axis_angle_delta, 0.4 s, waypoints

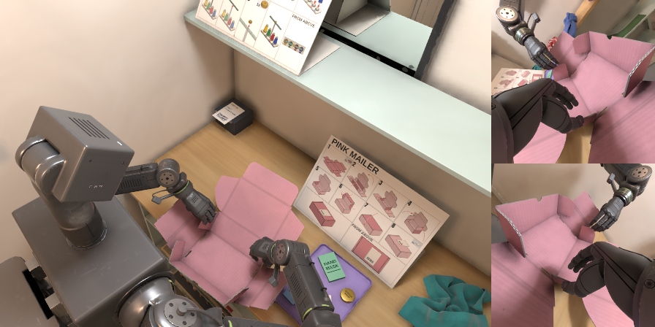R 424 -71 946, 14 2 -99, -21 98 -1, 24, tips 13 22 104, 17 58 105, 3 60 105, -11 62 102, -23 63 92. L 373 167 949, 15 3 -99, -21 98 0, 20, tips 13 -25 103, 17 -56 105, 3 -59 105, -11 -61 102, -23 -63 92. Base. Camera 31 -453 2052, 42 49 -77, 76 -65 0

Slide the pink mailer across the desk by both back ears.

right position: 0.6 0.1 -4.0; rotation: 0.25 -0.97 -0.05 0.2; gripper: 3.0; thumb: 0.0 -0.4 0.1; index: 0.0 0.3 0.1; middle: 0.0 0.1 0.0; ring: 0.0 0.0 0.0; little: 0.0 0.0 0.0
left position: 0.6 0.1 -4.1; rotation: -0.11 -0.99 -0.06 0.1; gripper: 3.0; thumb: -0.1 0.7 0.2; index: 0.0 -0.4 0.1; middle: 0.0 -0.2 0.0; ring: 0.0 0.0 0.0; little: 0.0 0.0 0.0
base: 0.0 0.0 0.0
